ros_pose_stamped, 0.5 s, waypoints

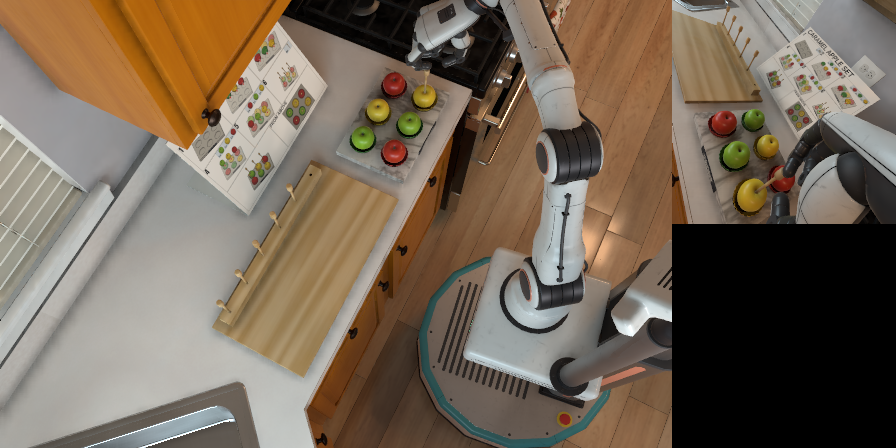R 456 -403 160, 1 1 -100, 87 49 2, 11, tips 24 43 155, 25 89 155, 9 62 104, -14 56 91, -31 56 83. Base. Camera 274 475 1460, 19 -30 -93, -93 -35 -8
pose: {position: {x: 0.4559, y: -0.4029, z: 0.1604}, orientation: {x: 0.506, y: 0.863, z: 0.007, w: 0.003}}
gripper: {position: 0.0109}
thumb: {thumb_x: 0.0243, thumb_y: 0.0430, thumb_z: 0.1546}
index: {index_x: 0.0251, index_y: 0.0886, index_z: 0.1550}
middle: {middle_x: 0.0090, middle_y: 0.0617, middle_z: 0.1042}
ring: {ring_x: -0.0140, ring_y: 0.0562, ring_z: 0.0911}
little: {little_x: -0.0306, little_y: 0.0556, little_z: 0.0829}
base: {forward: 0.0000, left: 0.0000, turn_left: 0.000}

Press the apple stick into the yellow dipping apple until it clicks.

pose: {position: {x: 0.4547, y: -0.4020, z: 0.1368}, orientation: {x: 0.505, y: 0.863, z: 0.004, w: 0.000}}
gripper: {position: 0.0127}
thumb: {thumb_x: 0.0244, thumb_y: 0.0431, thumb_z: 0.1547}
index: {index_x: 0.0239, index_y: 0.0926, index_z: 0.1582}
middle: {middle_x: 0.0090, middle_y: 0.0619, middle_z: 0.1047}
ring: {ring_x: -0.0140, ring_y: 0.0571, ring_z: 0.0935}
little: {little_x: -0.0299, little_y: 0.0557, little_z: 0.0841}
